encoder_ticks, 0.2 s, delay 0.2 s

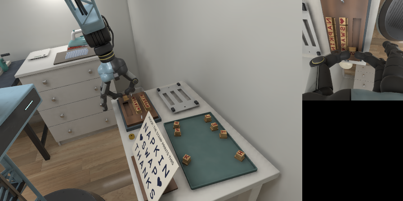R joints 11 41 58 132 -74 40 -90, 477 292 76, 15 3 -99, -97 -21 -15, 10, tips 0 -19 158, 30 95 176, 0 15 160, -30 97 176. Torso joints 486. Base. Camera 584 -400 502, 1 82 -57, 99 -9 -12
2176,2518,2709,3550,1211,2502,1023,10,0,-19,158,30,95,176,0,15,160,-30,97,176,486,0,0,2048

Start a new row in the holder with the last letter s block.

2174,2522,2705,3549,1207,2498,1027,0,0,-11,154,30,95,176,0,4,154,-30,97,176,486,0,0,2048
